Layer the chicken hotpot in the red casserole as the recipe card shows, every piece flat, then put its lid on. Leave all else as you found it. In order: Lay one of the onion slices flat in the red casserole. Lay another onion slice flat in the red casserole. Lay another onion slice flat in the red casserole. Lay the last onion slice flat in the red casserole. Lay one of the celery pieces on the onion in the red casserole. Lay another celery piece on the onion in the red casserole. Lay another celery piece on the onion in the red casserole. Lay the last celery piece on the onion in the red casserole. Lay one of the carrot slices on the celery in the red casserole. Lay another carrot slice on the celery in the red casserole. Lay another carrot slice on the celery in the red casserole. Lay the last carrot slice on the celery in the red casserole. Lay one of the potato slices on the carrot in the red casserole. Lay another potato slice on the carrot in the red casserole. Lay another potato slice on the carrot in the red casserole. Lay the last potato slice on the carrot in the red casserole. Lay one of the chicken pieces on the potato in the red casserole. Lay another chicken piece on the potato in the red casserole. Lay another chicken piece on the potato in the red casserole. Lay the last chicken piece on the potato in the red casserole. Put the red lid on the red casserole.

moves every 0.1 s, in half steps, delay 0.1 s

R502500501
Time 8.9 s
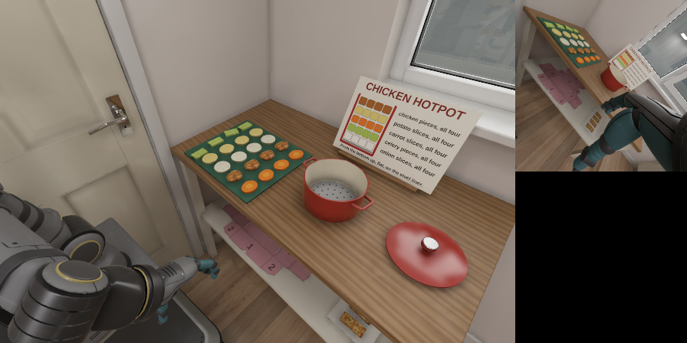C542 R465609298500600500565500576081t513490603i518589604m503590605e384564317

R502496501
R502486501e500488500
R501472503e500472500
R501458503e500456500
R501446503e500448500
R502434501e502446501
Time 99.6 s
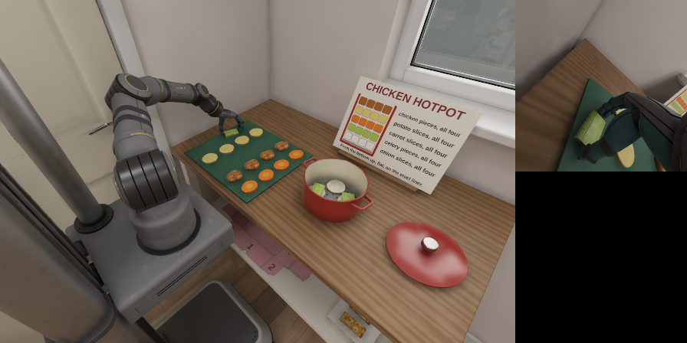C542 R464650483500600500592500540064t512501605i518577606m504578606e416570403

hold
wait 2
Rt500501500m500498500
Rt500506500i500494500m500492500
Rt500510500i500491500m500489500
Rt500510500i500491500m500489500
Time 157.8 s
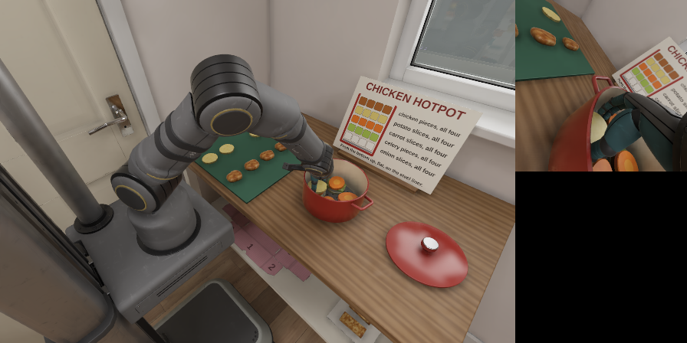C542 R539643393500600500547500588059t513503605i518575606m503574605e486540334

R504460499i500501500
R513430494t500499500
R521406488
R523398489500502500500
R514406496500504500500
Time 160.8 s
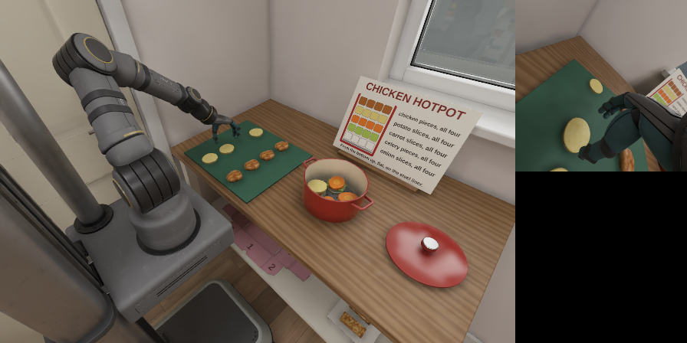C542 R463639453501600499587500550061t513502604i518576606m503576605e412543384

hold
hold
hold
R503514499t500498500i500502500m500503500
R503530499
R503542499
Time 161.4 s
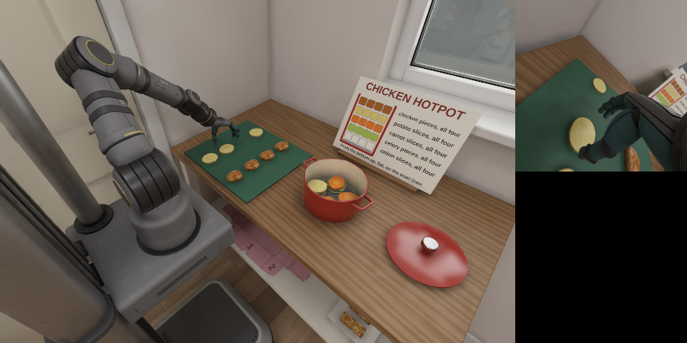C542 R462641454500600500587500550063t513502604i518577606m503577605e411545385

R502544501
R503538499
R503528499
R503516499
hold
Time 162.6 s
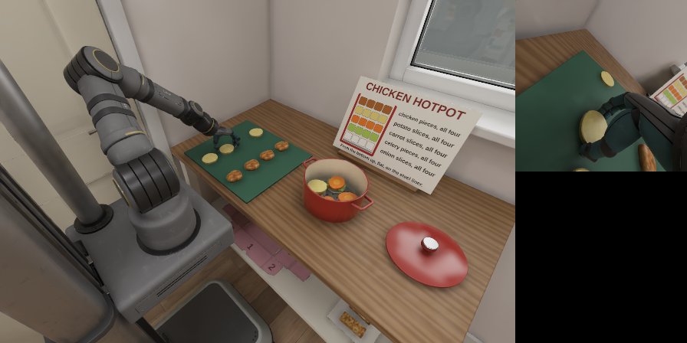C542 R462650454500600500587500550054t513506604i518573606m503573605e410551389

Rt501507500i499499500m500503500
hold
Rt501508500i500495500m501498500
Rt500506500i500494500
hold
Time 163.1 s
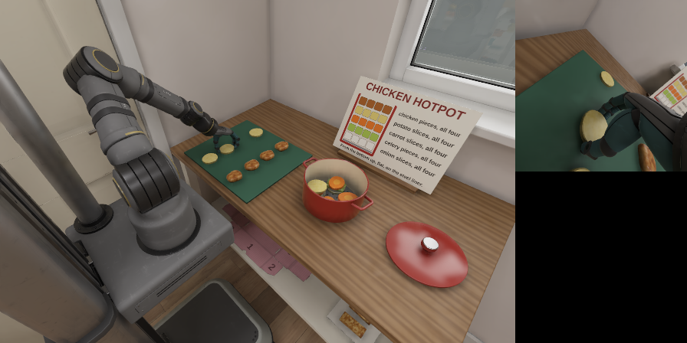C542 R462650454501600500587500550053t513508605i518574606m503573605e409551389

R502500501
hold
R502498501
R503482499
R505460498501502503500
R514432490501504503500
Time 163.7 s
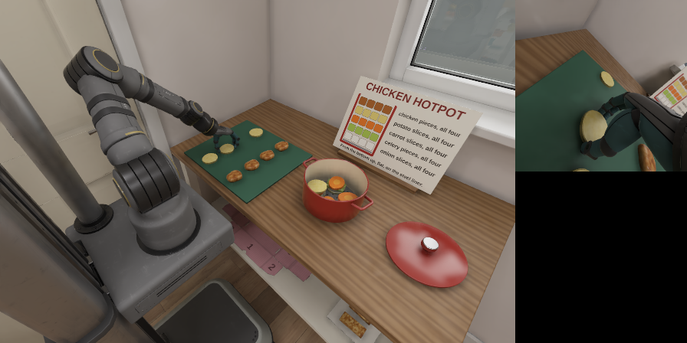C542 R462650454500600500587500550052t513508605i518573606m504572606e410550389

R530412481500508500500
R557412464500516500500
R582426446500526500500
R601448433500534500500
R610464425498538499500
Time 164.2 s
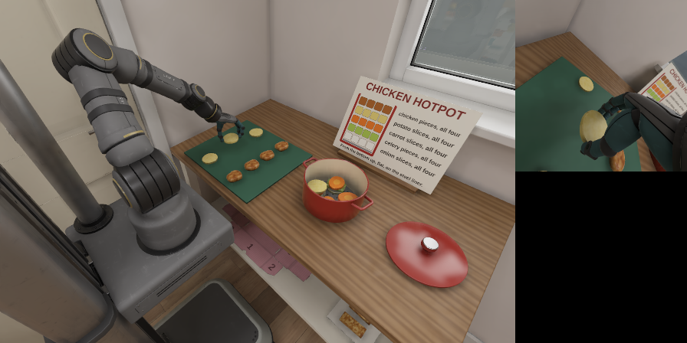C542 R470634449500600500590500543052t513508605i518573606m504572606e414540381

R615474423498540499500
R616476421500540500500
R618476420500542500500
R616476421500542500500
R616478421498542499500
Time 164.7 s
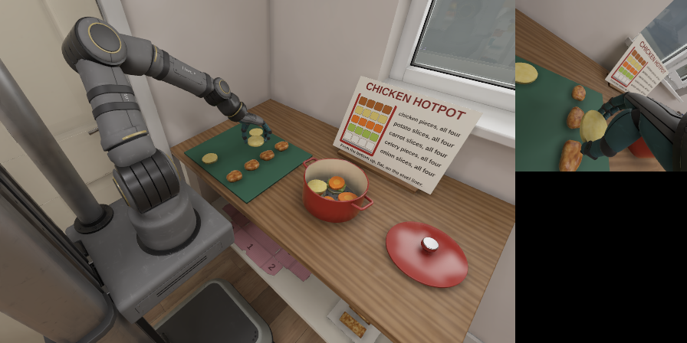C542 R494627433500600500599500515052t513508605i518573606m504572606e422536381

R616478421498540499500
R616478421500540500500
R618476422500540500500
R616476421500540500500
R616478421501540498500
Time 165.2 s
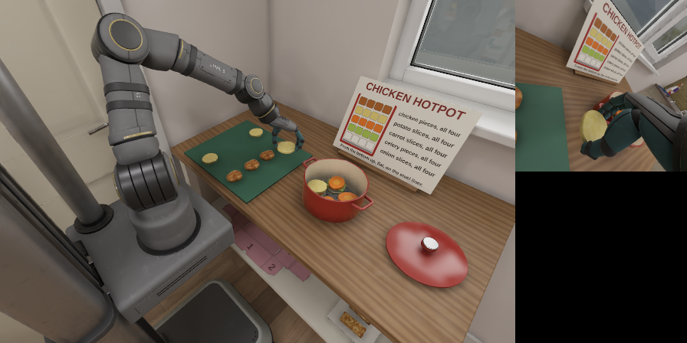C542 R518622416499600500599501484052t513508605i518573606m504572606e433536385

R616480421501540498500
R615484423499538497500
R607498429498530499500
R594514435500520500500
R569530454500512500500
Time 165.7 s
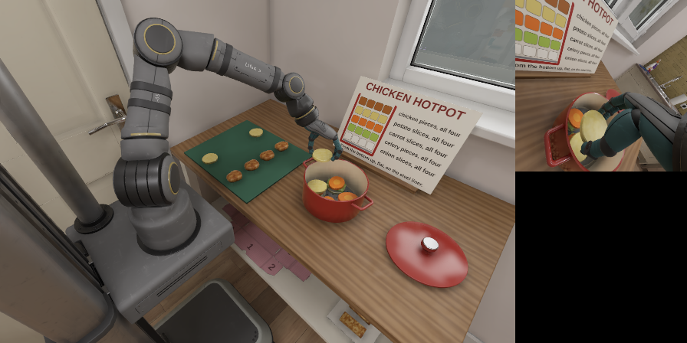C542 R543619399500600500590500457052t513508605i518573606m504572606e449540389

R542538470t501507500i500495500m499498500
R519530487
hold
hold
hold
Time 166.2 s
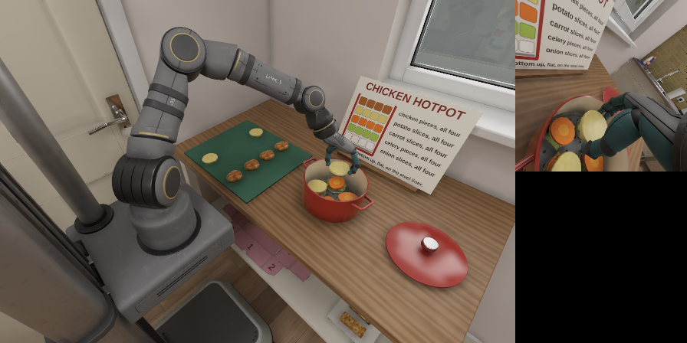C542 R552625393500600500588500452052t513508605i518573606m503572606e458544391

R504518508
R509536516
R513558523
R514568526
R512568521
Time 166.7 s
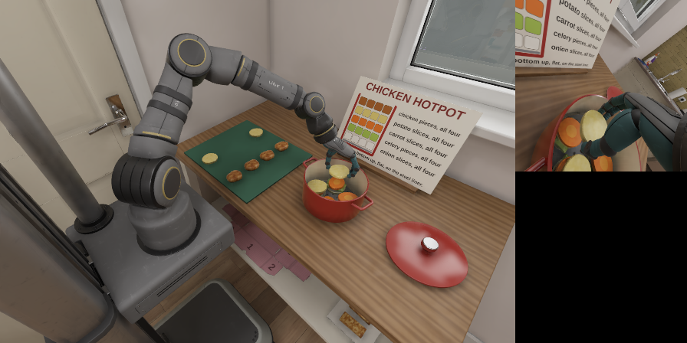C542 R554631396500600500588500453052t513508605i518573606m503572606e460548393

R508562513
R504548506t499506500
R503534503
hold
hold
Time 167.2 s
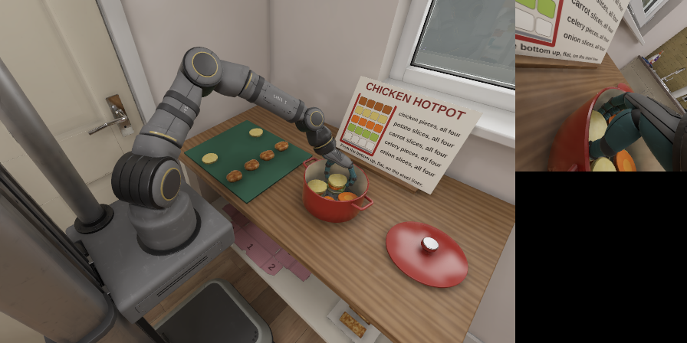C542 R555642398500600500588500452052t512508605i518572606m503572606e464556397

R501500498
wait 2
Rt501505500i500496500
R500500500t500502500i500499500m500499500
Rt500499500i500501500m500501500
Rt500499500i500502500m500502500
Rt500498500i500502500m500503500
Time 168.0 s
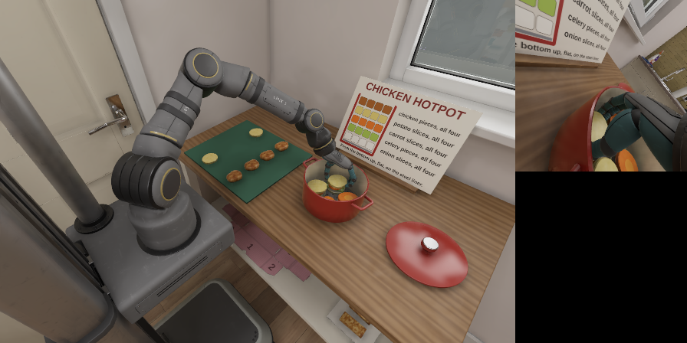C542 R555643398500600500588500452054t512506605i518573606m503573606e464556397

Rt500497500i500503500m500503500
Rt500497500m500503500
Ri500501500
Rt500498500
Re504494495
Rt501499500e508488490
R501496498i500501500m501500500
R501480498
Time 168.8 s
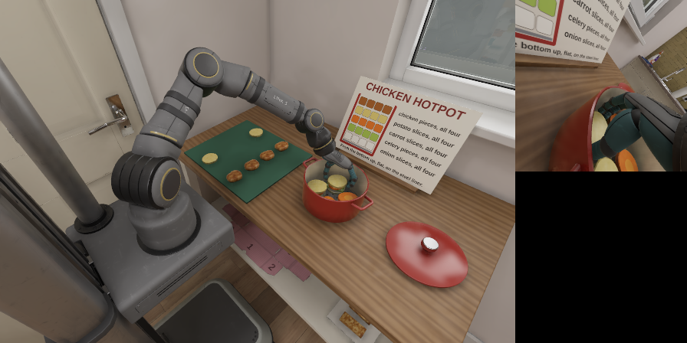C542 R555643398500600500588500452061t512503605i518576606m503576606e465555397

R499458496
R494426487
R486404478500498500500e471434461
R475396475500496500500
R463406477500492500500
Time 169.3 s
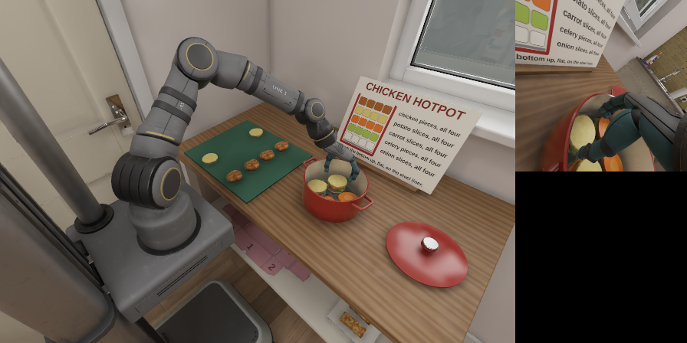C542 R554633397500600500588500453062t513502605i518577606m504576606e462548393

R442432497500488500500
R422458518500484500500
R403486543499480502500
R395504561499478502500
R391516573499476502500
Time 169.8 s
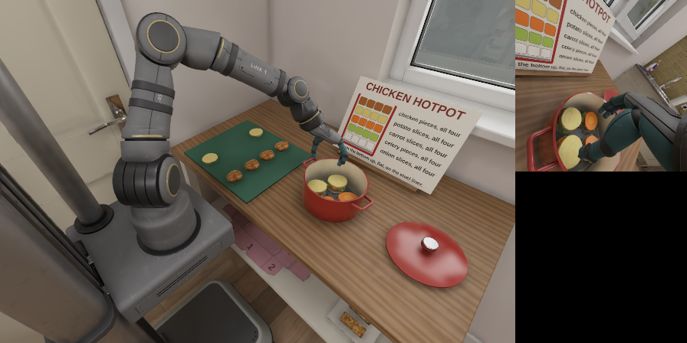C542 R541619397501600500592500461062t513502605i518577606m504576606e449535384

R389520576500474500500
R389520576500474500500
R388520574500474500500
R386520569499474502500
R383520564499474502500
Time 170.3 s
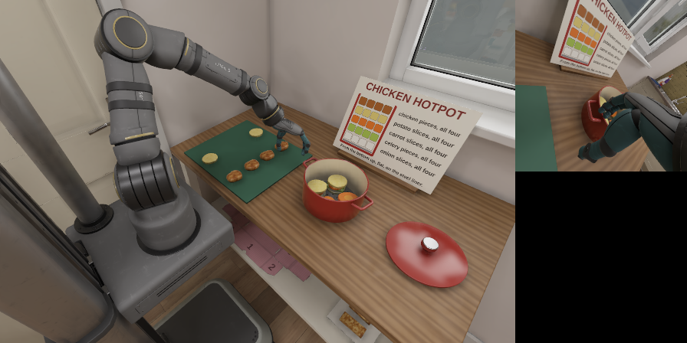C542 R517622413501600500598499479062t513502605i518577606m504576606e434534382

R381520559499474502500
R378520554499474502500
R374520546499474502500
R374520542502472501500
R373520537502472501500
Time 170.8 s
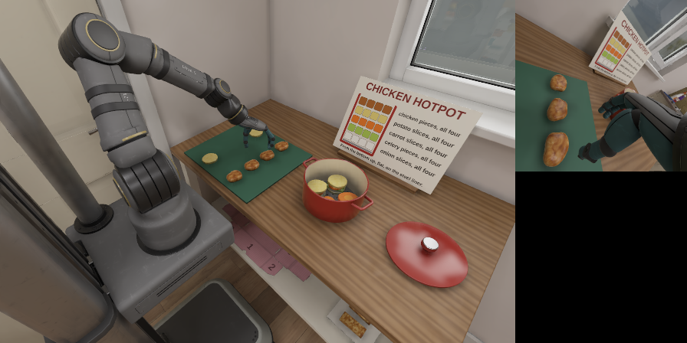C542 R491627426500600500600500499062t513502605i518577606m504576606e421534378

R372520535500474500500
R372522535499476502500
R375524538499476502500
R385532541499482502500
R402538540499488502500
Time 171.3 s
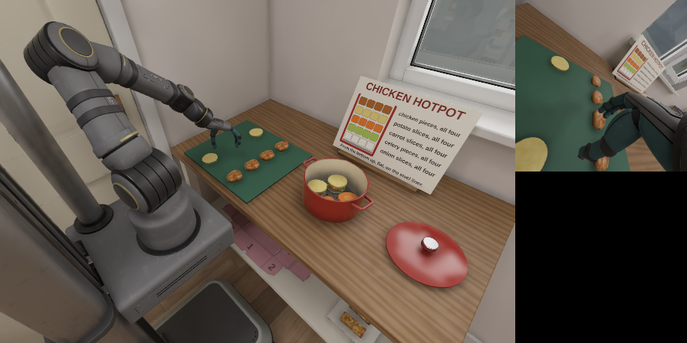C542 R463632434500600500598500518062t513502605i518577606m504576606e409536372

R430542531
R457540519
R482528509502498501500
R494514504
hold
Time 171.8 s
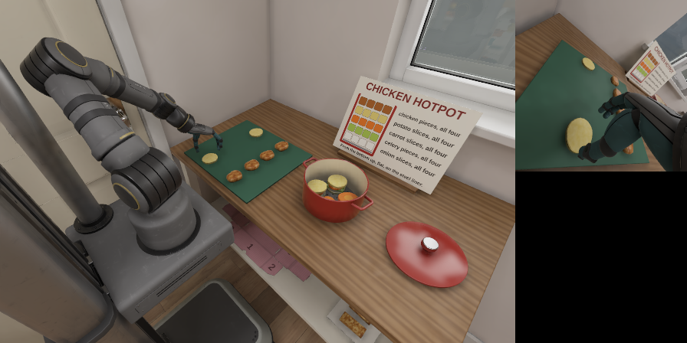C542 R448640440500600500597500523062t513502605i518577606m504576606e403543374

hold
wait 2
R503502499t500498500i500501500m500502500
R503514499
R503530499
R503540499
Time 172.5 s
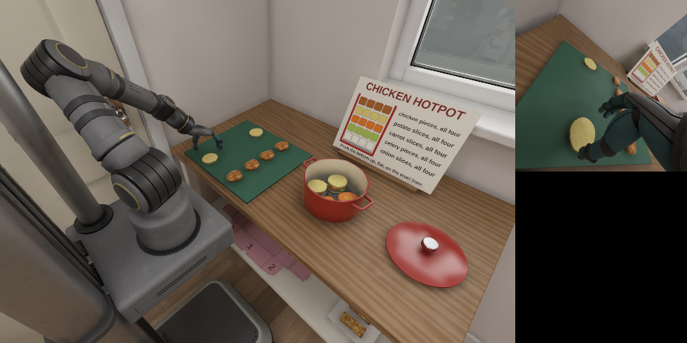C542 R448641440500600500597500524064t513501605i518578606m504578606e402543375

R503544499
R503538499
R503528499
R503516499
hold
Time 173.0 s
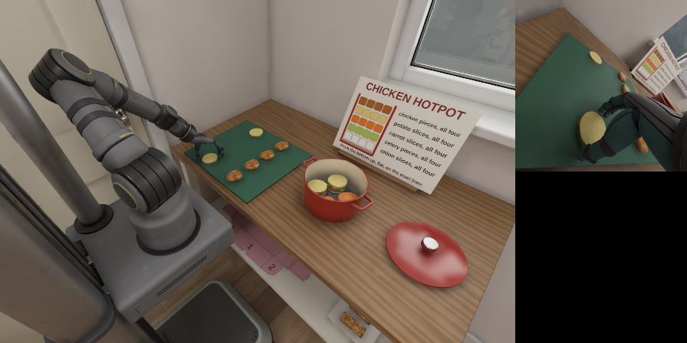C542 R448649440500600500597500524065t513501605i518578606m504578606e400548379

hold
hold
Rt500504500i500495500m500495500
Rt500510500i500490500m500489500
Rt500511500i500489500m500488500
Rt500510500i500491500m500490500
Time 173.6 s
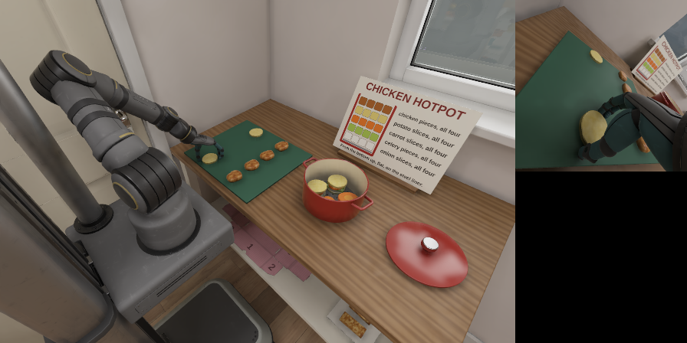C542 R448650440500600500597500524058t513504605i518574606m504575606e400549379

Rt500499500i499500500m500500499
Rt500504500i499499500m500500499
Rt501507500i499497500
Rm500499500
Rm500498500
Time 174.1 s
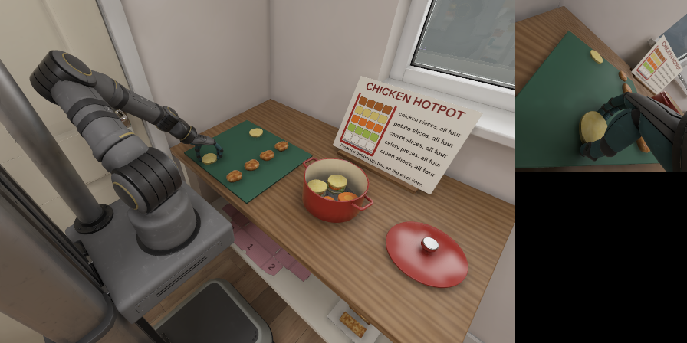C542 R448650440500600500597500524053t513506605i518571606m504571605e400549379

Rt500506500
Rm500497500
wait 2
R502482501
R504462499
R513432494499502502500
R529416484499504502500
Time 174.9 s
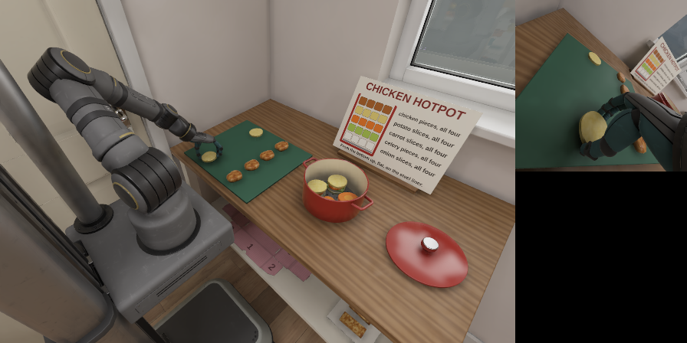C542 R448646440500600500597500524052t513506605i518571606m503570605e401547378

R555414470500508500500
R582428458500512500500
R605448453500516500500
R619464454498518499500
R628474459498520499500
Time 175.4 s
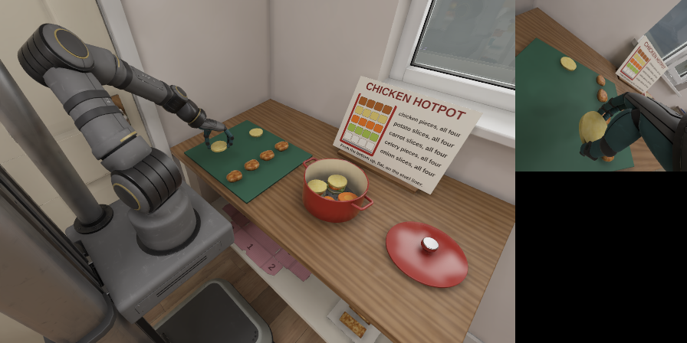C542 R462631433499600500599501516052t513506605i518571606m503570605e409536371

R632478460500520500500
R632480460500520500500
R629480455501520498500
R627480450501522498500
R623478443501522498500
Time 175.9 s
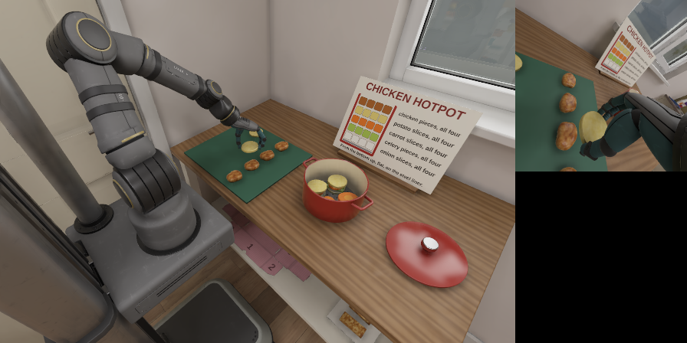C542 R490626424500600500600500502052t513506605i518571606m503570605e419533375

R619478435500522500500
R614478425500520500500
R608480419500520500500t499506500i500496500m500498500
R604480413500520500500
R599480407498520499500
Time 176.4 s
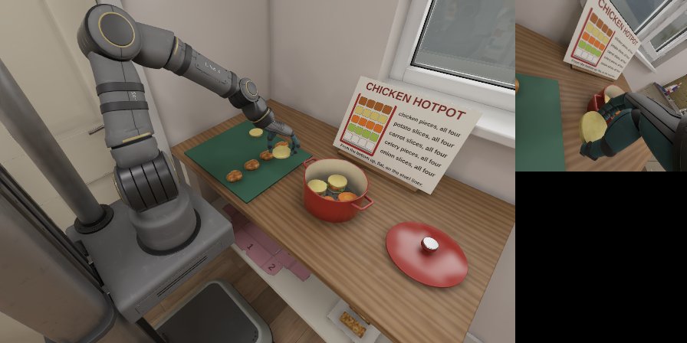C542 R514622409499600500599501486052t512506605i518571606m503570605e432531377

R598478405499520497500
R597482406501520498500
R598486411501518498500
R596500423500514500500
R589516437500510500500
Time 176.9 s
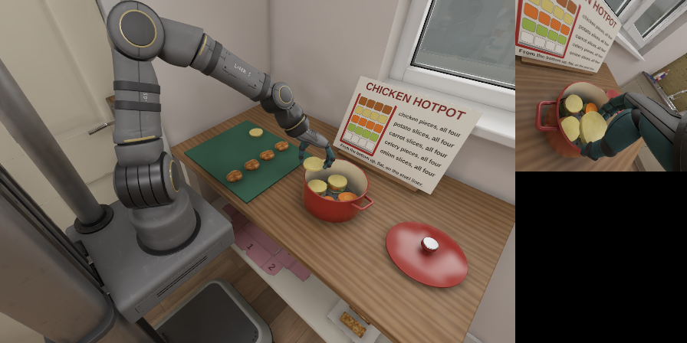C542 R535618390500600500596500472052t512506605i518571606m503570605e444529376

R567532457
R543538474
R519530487
hold
hold
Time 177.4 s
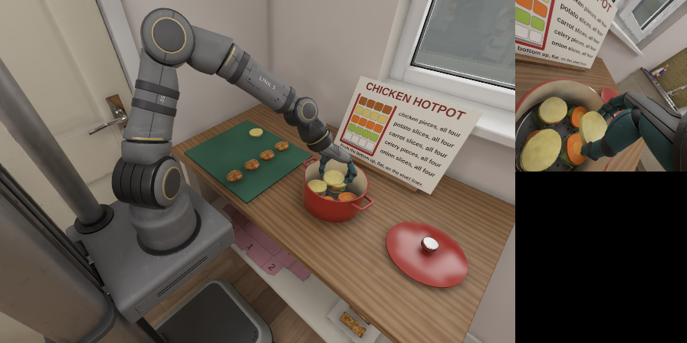C542 R546624382500600500595500469052t512506605i518571606m503570605e456533379

hold
hold
R496518492
R493536485
R489558477
R488568475
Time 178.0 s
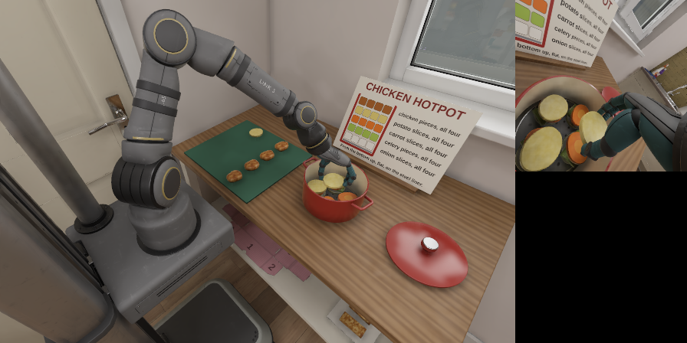C542 R546627381500600500595500469052t512506605i518571606m503570605e457534380

R489568477t501506500
R491562482
R497546490
R499534496
R500518500
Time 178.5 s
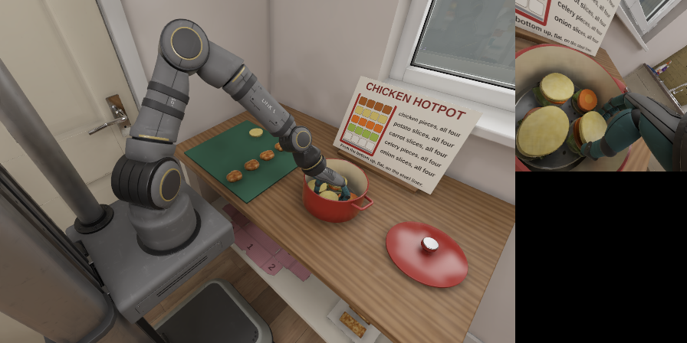C542 R544641377500600500595500469052t512506605i518571606m503570605e461539384

R500508500
hold
hold
Rt501504500i500497500m500499500
Rt500501500i500499500
Rt500499500i500501500m500501500
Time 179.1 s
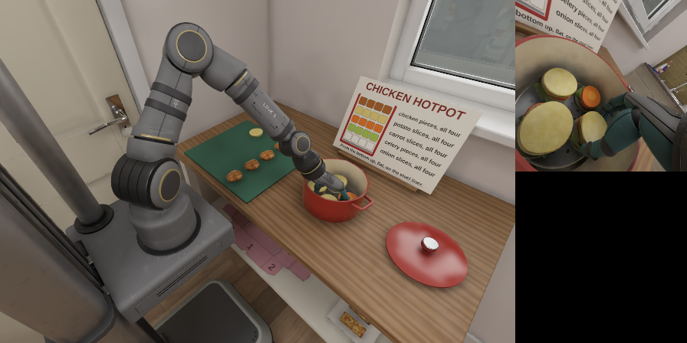C542 R544643377500600500595500469052t512506605i518571606m503570605e463541385

Rt500499500i500502500m500502500
Rt500498500i500502500m500503500
Rt500498500i500503500m500503500
Rt500497500m500503500
Rt500498500i500502500m500504500
R500498500i500502500
R500482500
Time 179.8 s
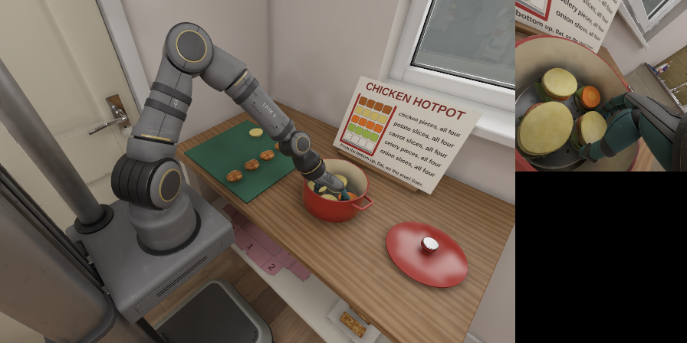C542 R544643377500600500595500469060t512503605i518575606m503575606e462541385

R502462501
R507432511
R512410521
R513400536500496500500
R509404547500490500500
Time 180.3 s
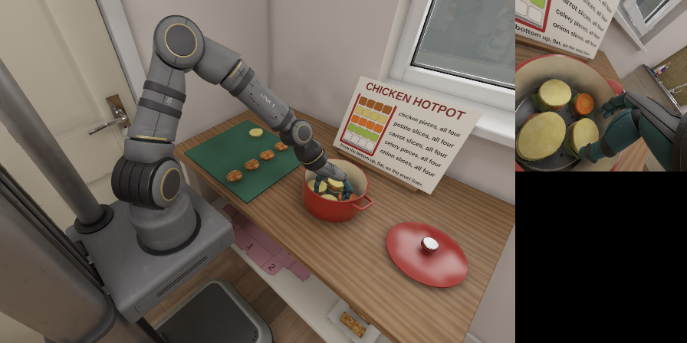C542 R544633379500600500595500469062t512502605i518576606m503577605e459536382

R492426567500482500500
R474452584498476499500
R455480601500470500500
R442502609500466500500
R437514612499464502500
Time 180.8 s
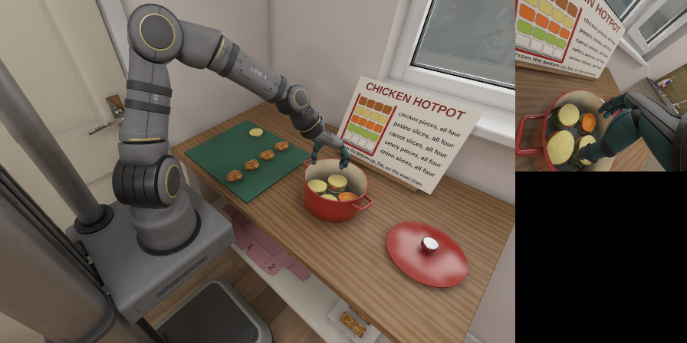C542 R542619393500600500598500482062t512502605i518576606m503577605e451531377

R434520613500462500500
R434520613500462500500
R434522613502462501500
R434520613502462501500
R434520613499462502500
